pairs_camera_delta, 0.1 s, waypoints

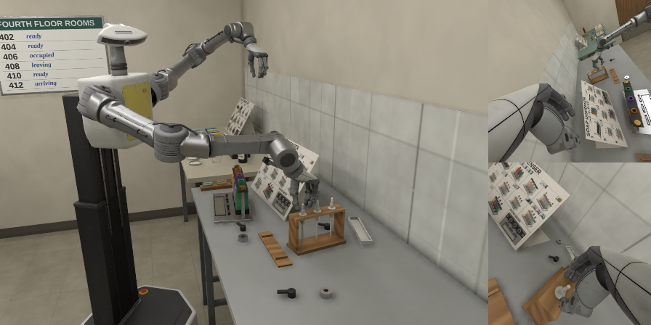R 201 143 1318, 2 95 30, 79 -20 58, 37, tips 14 24 134, 26 77 136, 7 77 135, -11 43 71. L 62 -420 1842, 2 96 29, -65 -21 73, 33, tips 14 -26 134, 25 -75 136, 7 -75 135, -11 -44 71. Base. Camera 1550, -3 -95 -30

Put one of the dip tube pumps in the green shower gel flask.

R: position x=+1 y=+17 z=+4 rotation rx=+0.0 ry=+0.1 rz=-0.2 grip=-11 thumb thumb_x=+1 thumb_y=+5 thumb_z=+0 index index_x=+0 index_y=-8 index_z=+0 middle middle_x=+0 middle_y=-6 middle_z=+0 ring ring_x=+0 ring_y=+0 ring_z=+0 | L: position x=+0 y=+0 z=+0 rotation rx=+0.0 ry=+0.5 rz=+0.1 grip=+1 thumb thumb_x=+0 thumb_y=+1 thumb_z=+0 index index_x=+0 index_y=+0 index_z=+0 middle middle_x=+0 middle_y=-1 middle_z=+0 ring ring_x=+0 ring_y=+0 ring_z=+0 | base forward=+0 left=+0 turn_left=+0.0
